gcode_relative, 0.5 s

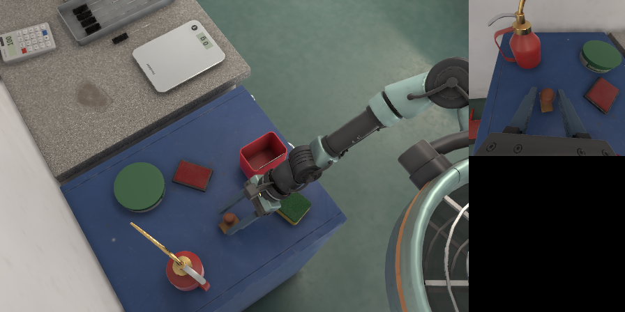R 456 352 53, 12 69 -71, 98 -17 0, 42. Camera 235 485 1020, 33 -22 -92, -55 -83 0

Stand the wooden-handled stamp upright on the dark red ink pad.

G91 G1 X0.2 Y-0.1 Z4.2 A0.0 B0.1 C0.1 S0.0
